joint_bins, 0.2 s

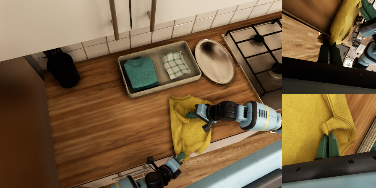R joints 115 37 -84 99 82 -57 -82, 597 -69 931, 34 50 -79, 45 65 61, 3. L joints 118 52 -104 136 -145 28 -40, 431 35 922, 38 -79 -49, 22 -43 87, 5. Torso joints 367. Base. Camera 330 266 1944, 40 -13 -91, -29 -96 1

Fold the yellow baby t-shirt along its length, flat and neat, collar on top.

128 128 128 128 128 128 126 41 128 128 128 128 128 128 128 5 128 128 128 128
